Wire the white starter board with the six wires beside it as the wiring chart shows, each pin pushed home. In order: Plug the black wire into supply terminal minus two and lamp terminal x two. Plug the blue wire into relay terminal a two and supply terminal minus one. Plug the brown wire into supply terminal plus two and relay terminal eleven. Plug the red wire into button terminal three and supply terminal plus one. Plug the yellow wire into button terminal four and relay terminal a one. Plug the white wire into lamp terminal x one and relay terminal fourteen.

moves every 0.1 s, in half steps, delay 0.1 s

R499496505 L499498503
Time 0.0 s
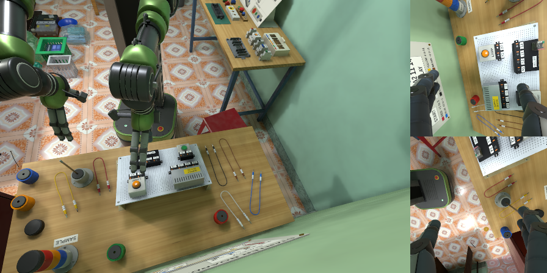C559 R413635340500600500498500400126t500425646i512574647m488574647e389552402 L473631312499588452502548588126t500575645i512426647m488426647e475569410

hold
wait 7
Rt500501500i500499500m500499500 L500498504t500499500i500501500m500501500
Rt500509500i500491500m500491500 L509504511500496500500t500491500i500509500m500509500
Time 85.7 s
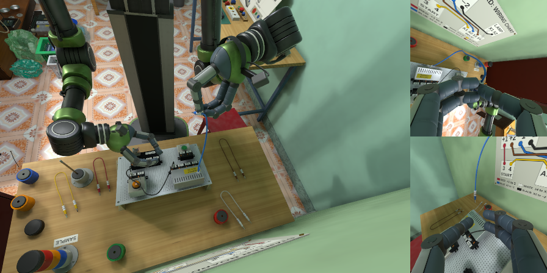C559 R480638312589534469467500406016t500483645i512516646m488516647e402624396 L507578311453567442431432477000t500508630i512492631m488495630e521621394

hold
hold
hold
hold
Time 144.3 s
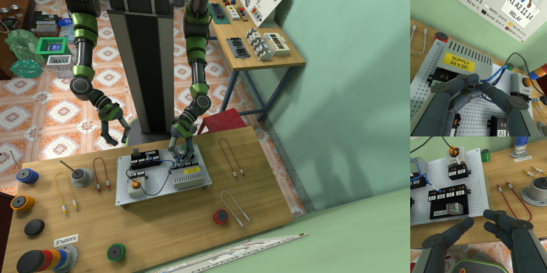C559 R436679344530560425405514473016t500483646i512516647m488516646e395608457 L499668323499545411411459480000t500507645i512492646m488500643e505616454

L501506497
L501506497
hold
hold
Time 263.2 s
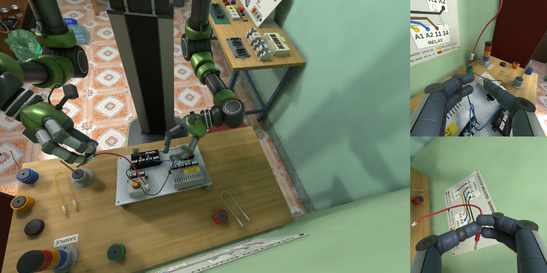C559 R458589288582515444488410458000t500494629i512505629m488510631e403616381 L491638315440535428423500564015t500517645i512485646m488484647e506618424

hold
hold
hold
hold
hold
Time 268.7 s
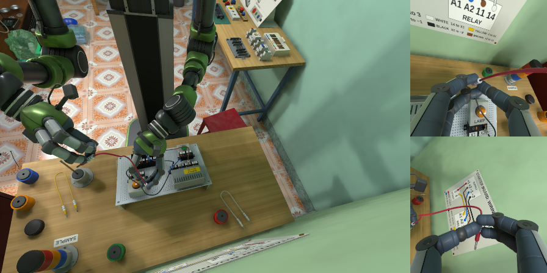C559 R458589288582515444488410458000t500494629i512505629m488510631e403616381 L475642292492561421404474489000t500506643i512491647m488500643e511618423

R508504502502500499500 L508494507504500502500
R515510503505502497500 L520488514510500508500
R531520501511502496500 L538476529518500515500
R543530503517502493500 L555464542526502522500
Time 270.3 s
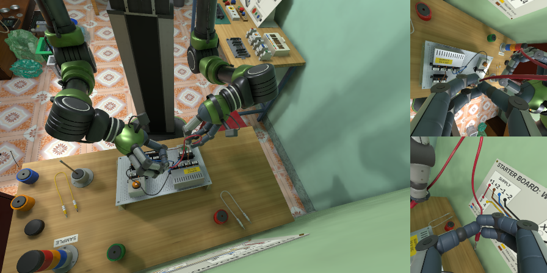C559 R493616294582526449469444423000t500494629i512505629m488510631e409616385 L506614315452583472423445468000t500507644i512491647m488500643e514618406

R570552533531504489500 L522428494539508528500
R565548532529504490500 L517428490539508528500
R556542528527502491500 L512430484538508529500
R547536526524502493500 L510434481536508525500
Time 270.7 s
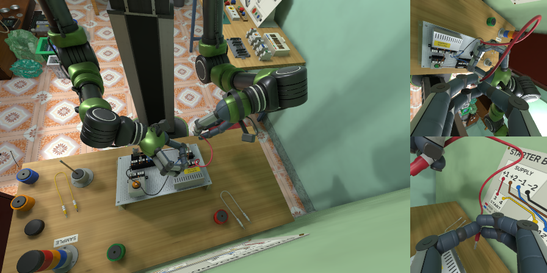C559 R505625299582529451464461415000t500494629i512505629m488510631e411616386 L511603315438578493431441458000t500507644i512491647m488500643e523615391

R538528522518502494500 L506442483529506522500
R532522519514502496500 L503452485524506518500
R522516515510502497500 L501464490517504513500
R513510511508500498500m500497499 L499474494512502509500t500489495i500519490
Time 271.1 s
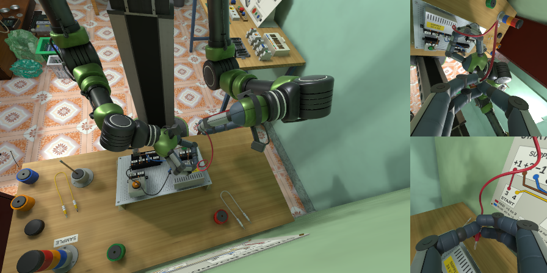C559 R513631303583532454462473412000t500494629i512505629m488510631e413616386 L512593312428569509437441450000t500507644i512491647m488500643e529610381

R507504508t500501500m500499500 L498484497
R501500506502500499500t500499500i500501500m500501500
Rt500497500i500502500m500502500
Rt500496500i500504500m500504500
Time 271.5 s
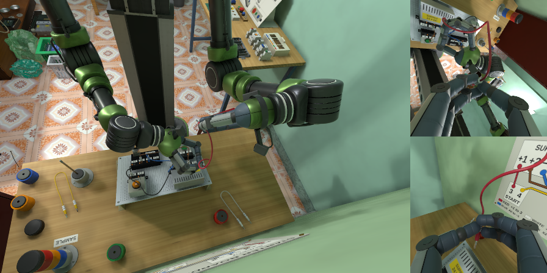C559 R515632304583533455461476411000t500494629i512505629m488510631e413616385 L512589311426565514439441447000t500507644i512491646m488500643e530609378

R498498501t500492500i500508500m500507499
Rt500491501i500508501m500505500
Ri500507501
Rt500496500
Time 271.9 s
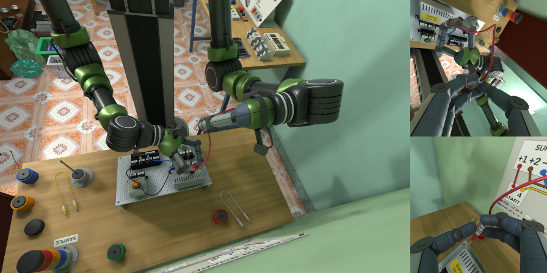C559 R515632304583532455461476411010t500487629i512512629m488516631e413616385 L512589311426565514439441447000t500507644i512491646m488500643e530609378

hold
hold
Rm500500499
R495498503
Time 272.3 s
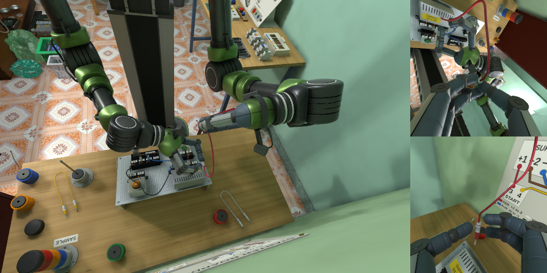C559 R515632304583532455461476411016t500483629i512516630m488516631e413616385 L512589311426565514439441447000t500507644i512491646m488500643e530609378

R486496508
R473492513502500499500
R448490521503498498500
R422490529508498498500
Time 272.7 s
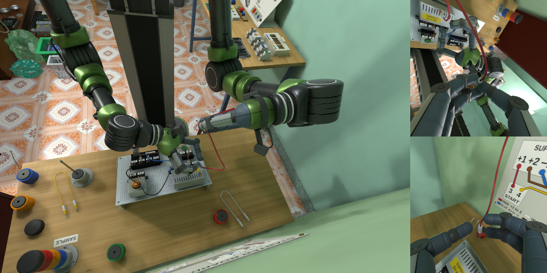C559 R514632305583533455461476411016t500483629i512516630m488516630e412616386 L512589311426565514439441447000t500507644i512491646m488500643e530609378

R398500527513496495500
R387512524521494492500
R387524517523494491500
R397526514523494491500
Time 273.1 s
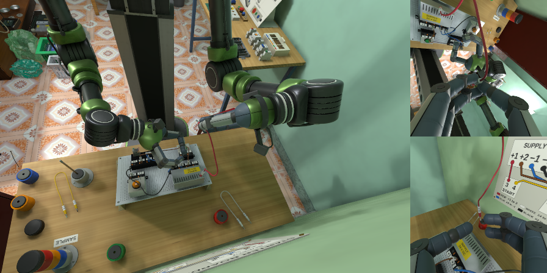C559 R499632309585534459462483409016t500483629i512516630m488516630e406618393 L512589311426565514439441447000t500507644i512491646m488500643e530609378

R414526511521494492500
R429520509517494493500 Li500520490
R448516507513496495500
R464510505
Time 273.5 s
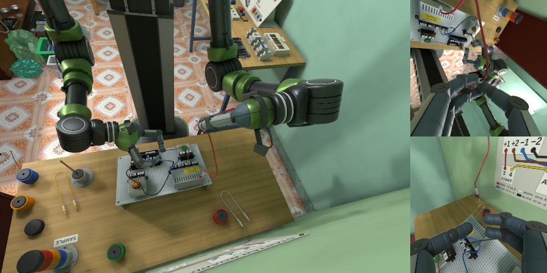C559 R484636311588534466465496406016t500483629i512516630m488516630e403618396 L512589311426565514439441447000t500507644i512492646m488500643e530609378

hold
hold
R497500502
hold
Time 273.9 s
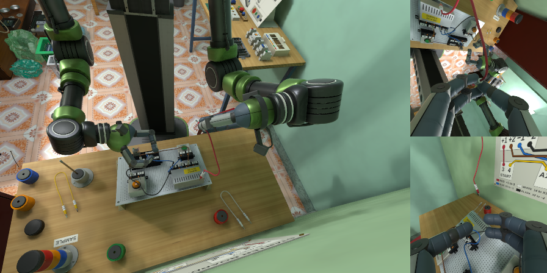C559 R480638312588534468466500406016t500483629i512516630m488516630e402618397 L512589311426565514439441447000t500507644i512492646m488500643e530609378

hold
Rm500500501
Rt500494506i500506506m500505506
Rt500477516i500522515m500522515
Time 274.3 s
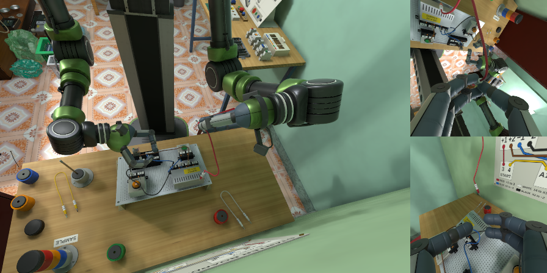C559 R480638312588534468466500406016t500483629i512516630m488516630e402618397 L512589311426565514439441447000t500507644i512492646m488500643e530609378

Rt500457518i500543518m500543517
Rt500450510i500550510m500550510
Ri500537502
Rt500481497i500520497m500520497
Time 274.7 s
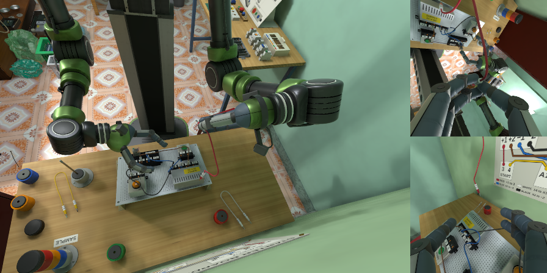C559 R480638312588534468466500406093t500444648i512554649m488554649e402618397 L512589311426565514439441447000t500507644i512492646m488500643e530609378

Rt500493498m500507498
Ri500503499
Lt500490496i500520489m500506497
R501498502502500499500t500506500i500494500m500494500
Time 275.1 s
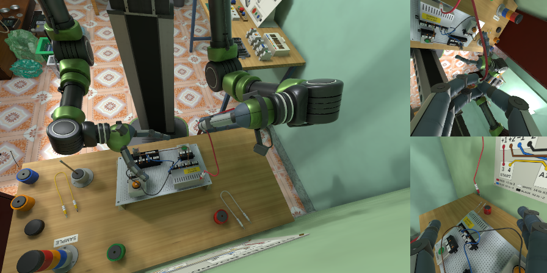C559 R480638312588534468466500406126t500425645i512573647m488573647e402618397 L512589311426565514439441447000t500507644i512492646m488500643e530609378

R507498500504506502500t500513500i500487500m500488500
R519498501506514503500t500512500m500488500
R535500500510526506500t500511500i500489500m500489500 Lt500488495m500507497
R547500501516536507500t500511500i500489500m500489500
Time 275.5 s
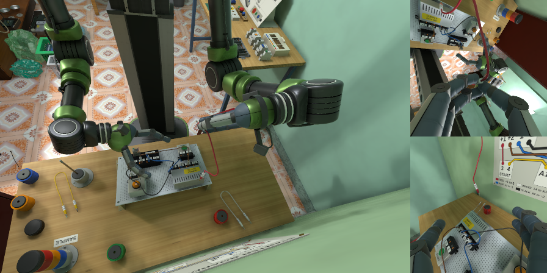C559 R481638311587535466463501407110t500436646i512562647m488563647e402618397 L512589311426565514439441447000t500508644i512492646m488501643e530609378

R553500499517542509500t500512500i500488500m500489500
R556498500519544510500t500511500i500488500m500489500
R557498499518544511500t500511500i500488500m500489500
R557498499519544510500t500511500i500488500m500488500
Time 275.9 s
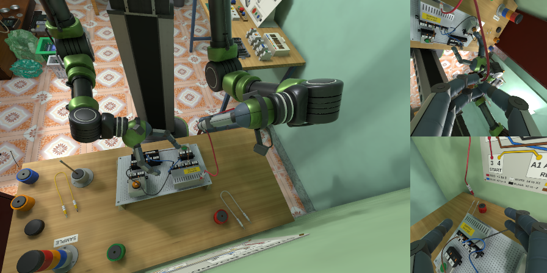C559 R489638310576543452444507418084t500449646i512550647m488550647e401619402 L512589311426565514439441447000t500508645i512492646m488501643e530609378

R557498499517544509500t500512500i500488500m500488500
R557496499518544508500t500512500i500488500m500488500
R559496498517542509500t500512500i500488500m500488500
R558498496518542508500t500512500i500488500m500488500
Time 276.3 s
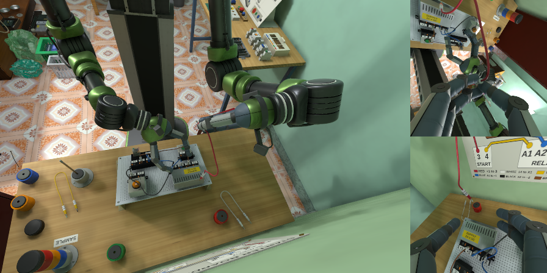C559 R499639309559553440425511435057t500462646i512536647m488537647e402619402 L512589311426565514439441447000t500508645i512492646m488501643e530609378

R559498491516538507500t500512500i500488500m500488500
R558500485513534506500t500513500i500488500m500487500
R557500474509524504500t500503499i500498499m500498499
R547502470505514501500t500506498i500495499m500495499
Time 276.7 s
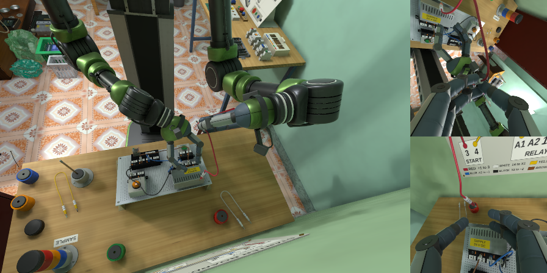C559 R508639307542562434412513455029t500476646i512522647m488523647e408618397 L512589311426565514439441447000t500508645i512492646m488501643e530609378

R535502473503508501500t500504500i500496500m500495500
R521502481t500504500i500497500m500496500
R510500489t500504499i500497499m500496499
Rt500499500i500500501m500499500
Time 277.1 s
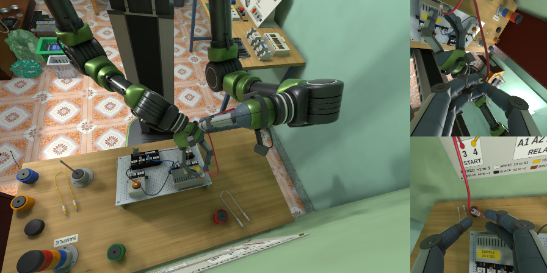C559 R515640303537564433409513462019t500482645i512518646m488518647e415617392 L512589311426565514439441447000t500508645i512492646m488501643e530609378

Rt500502500i500498500m500498500
Rt500498501i500501501m500501501
Rt500503499i500498499m500498499
Rt500500501i500499500m500499500
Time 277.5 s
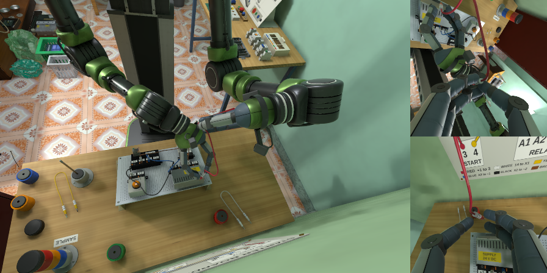C559 R516639302537564432408513462016t500483645i512517647m488516646e415616391 L512589311426565514439441447000t500508645i512492646m488501643e530609378

R500498500m500499500
R502498499t500499501m500500501
R502498496
R502498496
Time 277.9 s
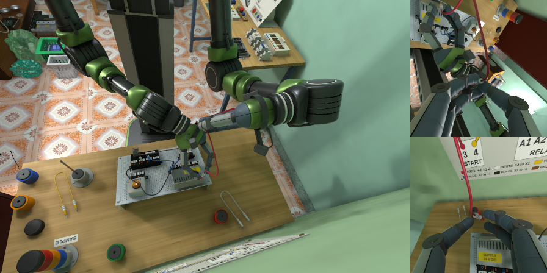C559 R516639301537564432408513462016t500483646i512516647m488516647e416616391 L512589311426565514439441447000t500508645i512492646m488501643e530609378

hold
hold
hold
Rt500506500i500495500m500494500
hold
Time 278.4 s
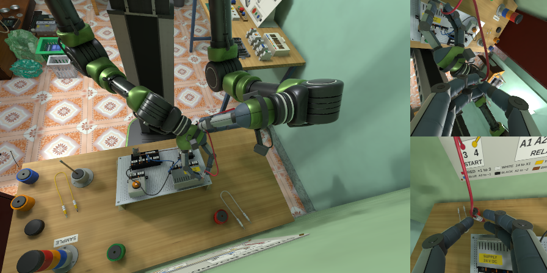C559 R516639301537564432408512462016t500483646i512516647m488516647e416616390 L512589311426565514439441447000t500508645i512492646m488501643e530609378

Rt500506500i500495500m500494500
Rt500506500i500495500m500494500
Rt500506500i500495500m500494500
Rt500505500i500495500
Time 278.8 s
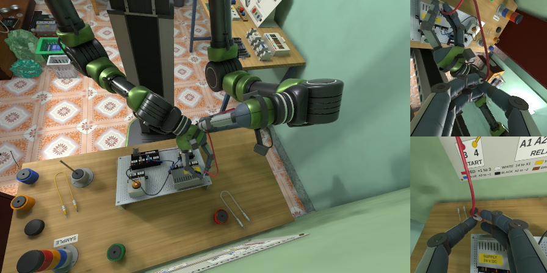C559 R516639301537564432408513462004t500489646i512511647m488509647e416616390 L512589311426565514439441447000t500508645i512492646m488501643e530609378

Rt500505497i500495498m500496498
Rt500511493i500489494m500492495
Rt500517490i500484492m500488493
Ri500484492
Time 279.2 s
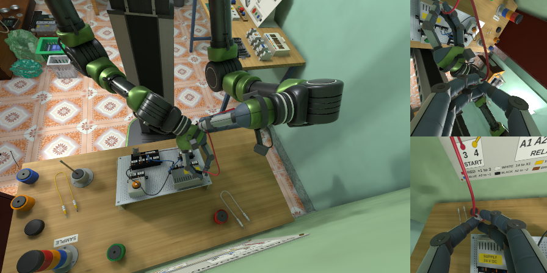C559 R516639301537564432408513462000t500493645i512510647m488503645e416616390 L512589311426565514439441447000t500508645i512492646m488501643e530609378

Ri500483492
hold
Rt500514493
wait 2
R498498504 L502508499496500498500
R499500505 L507518496490502492500
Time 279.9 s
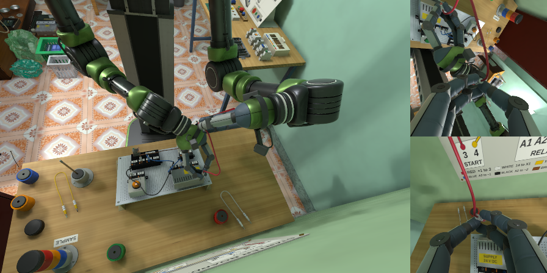C559 R516639301537564432408513462000t500495644i512510647m488501644e416616390 L512589311426565514439441447000t500508645i512492646m488501643e530609378

R498502508499498498500 L513536490482502485500
R497504511 L520550486474502478500
R495506515501498497500i500482491 L525564483468502472500
R496506516500498496500 L530572480464504470500
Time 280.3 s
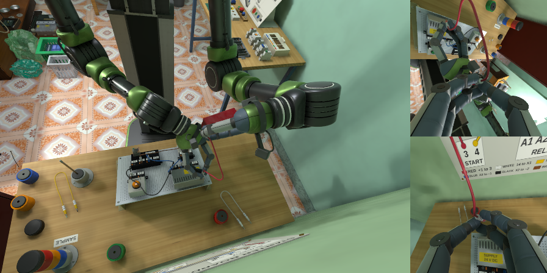C559 R516640302538563433409513461000t500495644i512510647m488501644e416616391 L515596309431572507433441454000t500508645i512492646m488501643e530609378

R495508519500496496500 L531576482463506468500
R494510522498496497500 L531578482463508468500
R494512525497496495500 L530578485463510468500
R494514529497496495500 L529580486465510467500
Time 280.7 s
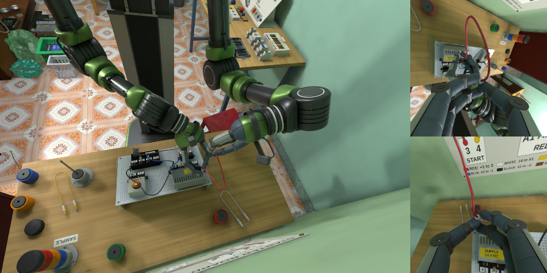C559 R516642305540562433410515459000t500494644i512510647m488501644e414617392 L521609305445583493422446469000t500508645i512492646m488501643e528611382

R493516532497494495500 L526582489465512467500
R492516535496494493500 L524584493466514466500
R492518537498494492500 L522584499466516466500
R492516537498494492500t500513494 L522584501466518466500
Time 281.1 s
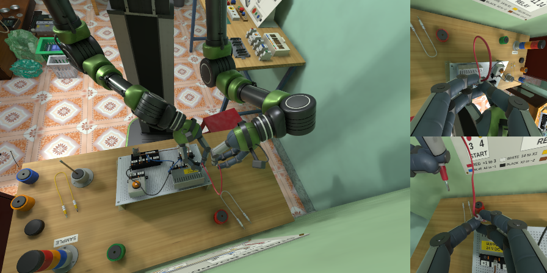C559 R515644310544560433412517456000t500494644i512510647m488501644e410618396 L526623302459589479412456484000t500508645i512492646m488501643e526613387

R490516538499494494500 L521584504467520468500
R490516538497494495500 L518582508469522467500
R491516540497496495500 L519580512472524468500
R491516540496496493500 L516576516472526468500
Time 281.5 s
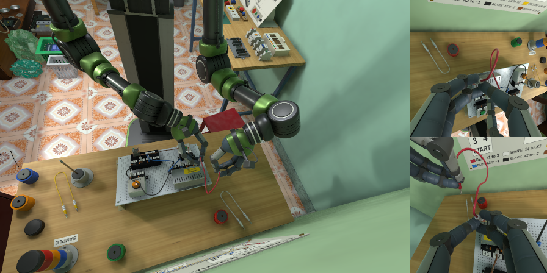C559 R514647316549557434414519453000t500494644i512510647m488501644e406618400 L530637303472590466404471502000t500508645i512492646m488501643e522615393

R491516540496496493500 L517574520473528469500
R488516539497496495500 L516570523475528468500
R488514539497496495500 L515566526476530470500
R488514539499496494500i500481491 L514562529477532469500
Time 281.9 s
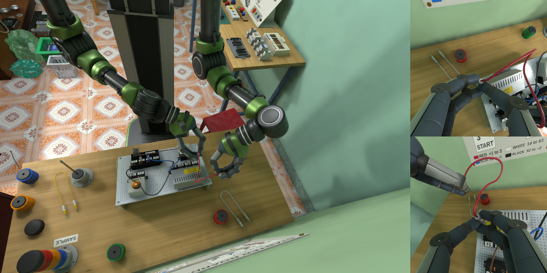C559 R513650322552555434415521451000t500494644i512510647m488501644e402619403 L533650305482588456403490520000t500508645i512492646m488501643e519617400

R488514539499496494500 L516558532478534471500
R488514539499496494500 L516554535479534473500
R487512538497498495500 L514552536480536474500t500487494i500519490
R485512539497498495500 L512550540480538474500
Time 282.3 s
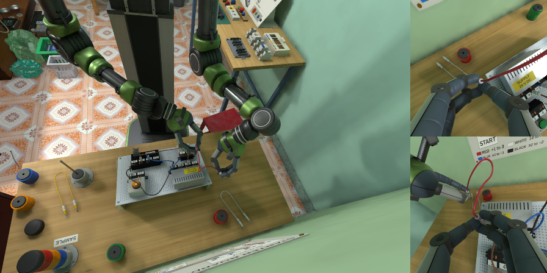C559 R512652328555552435417524449000t500494644i512510647m488501644e398619407 L536659310486584448408509538000t500508645i512493646m488501643e516618405

R485512539 L508548542481540476500
R485512539498496497500 L507546544483540475500
R485510539498496497500 L506542545484540477500
R485510539498496497500 L504540546485540479500
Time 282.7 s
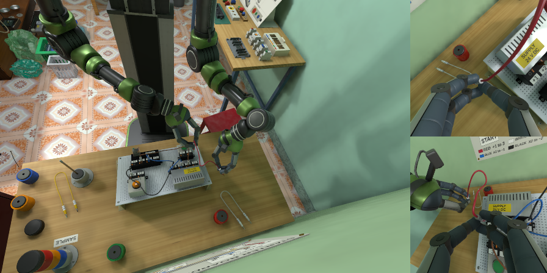C559 R510654334557550435418525448000t500494644i512510647m488501644e393618409 L538668316485580442421526556000t500508645i512492646m488501643e513619410

R486510536498498497500 L502538547486542480500
R486510531498498497500 L499536549488542479500
R487512529t500513494i500481490 L497534550488544479500
R488514528498498497500 L495532551489544481500
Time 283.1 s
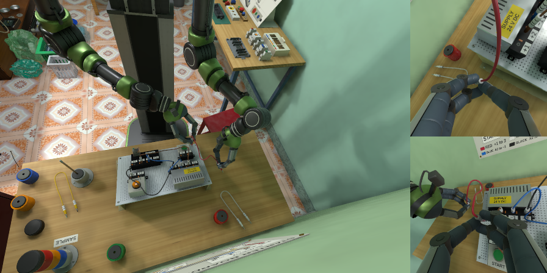C559 R508656340559548435420525446000t500494644i512509647m488501644e389618412 L539674324480577440440539570000t500508645i512492646m488501643e510619415

R489516525 L493528551490544483500
R490520519 L491526552490544483500
R494520513 L491524552491544484500
R495520507499500498500 L491520552491546484500
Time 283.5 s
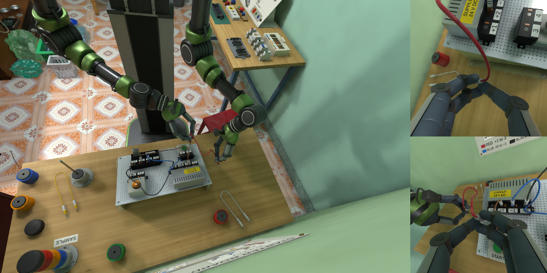C559 R506659344560547435420526445000t500494644i512509646m488501644e387617413 L538679332473576441463549579000t500508645i512492646m488501643e507619419

R496520505 L490518550492546486500
R498518504 L490516550494546485500
R498516501 L490514550495546487500
R500514500 L488512551495546487500
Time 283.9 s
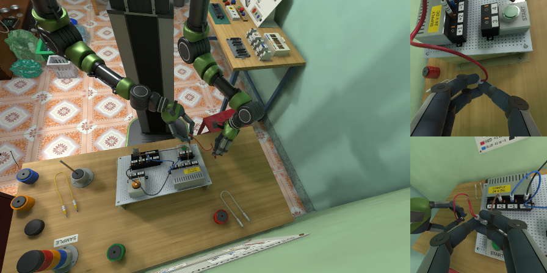C559 R506663344560547435420526445000t500494644i512509646m488501644e386617413 L536682340464576446489554583000t500508645i512492646m488501643e505618422

R499512498 L490510547496546489500
R500512500 L489508545498542489500
R500510500 L494506541499536491500
R500508500 L494504534500530493500
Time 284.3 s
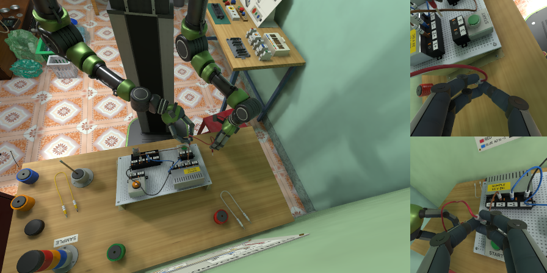C559 R506665344560547435420526445000t500494644i512509646m488500644e387618412 L535684348456577454513556582000t500508645i512492646m488501643e502618424

L496504525500522496500
L497502518500516496500
Rt500512494i500480489
R498500501
